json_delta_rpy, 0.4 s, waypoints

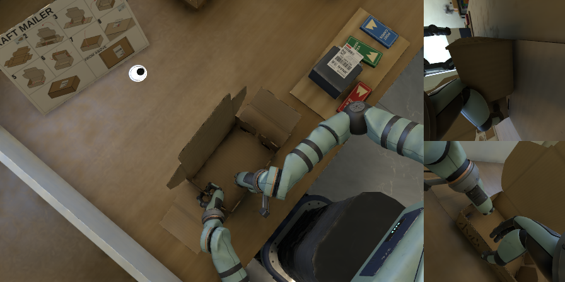R 421 66 86, -23 0 -97, 96 17 -23, 30, tips 13 18 104, 18 61 105, 3 61 105. L 526 154 27, 76 2 -65, -3 100 1, 0, tips 13 -28 90, 17 -40 89, 5 -41 55. Base. Camera 413 255 1422, 13 -17 -98, -77 -64 0

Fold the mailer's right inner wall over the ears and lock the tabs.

{"right": {"position": {"x": 9.5, "y": -58.0, "z": 48.3}, "rotation": {"roll": 0.3, "pitch": -9.7, "yaw": 2.9}, "grip": 0.40, "thumb": {"thumb_x": 0.0, "thumb_y": -1.6, "thumb_z": 0.0}, "index": {"index_x": 0.1, "index_y": 1.3, "index_z": 0.0}, "middle": {"middle_x": 0.1, "middle_y": 0.9, "middle_z": 0.0}}, "left": {"position": {"x": -0.1, "y": -1.1, "z": -8.4}, "rotation": {"roll": -0.3, "pitch": -1.8, "yaw": -0.5}, "thumb": {"thumb_x": 4.4, "thumb_y": -18.2, "thumb_z": -9.7}, "index": {"index_x": 2.7, "index_y": 9.8, "index_z": -7.0}, "middle": {"middle_x": -0.1, "middle_y": 2.0, "middle_z": 0.3}}, "base": {"forward": 0.1, "left": 0.0, "turn_left": 0.0}}
